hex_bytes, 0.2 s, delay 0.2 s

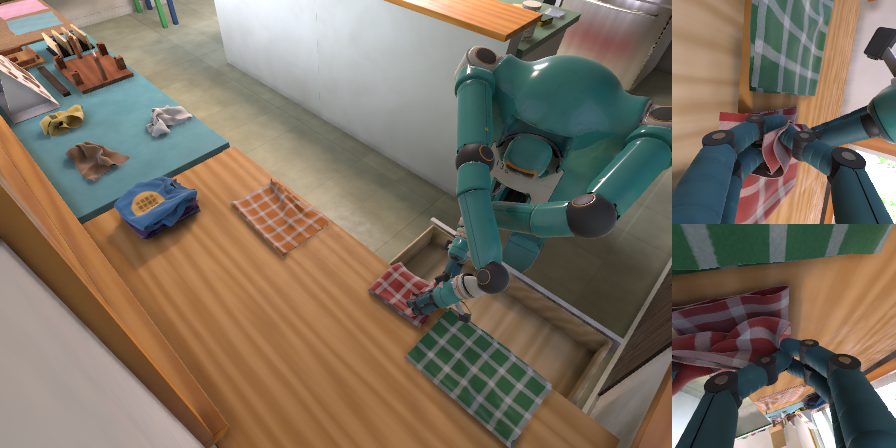R 205 924 549, -59 79 19, -62 -28 -73, 0, tips 0 -1 141, 12 4 145, -12 8 145. L 285 931 595, -44 56 -70, -35 -83 -44, 0, tips 0 4 142, 12 -7 144, -12 -4 145. Base. Camera 1761, 0 74 67, 100 0 0

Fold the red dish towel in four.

8038027FC80780E805DA38007C880E80082A805800820807800800800800800800FFF800800800800800800800800800800800800
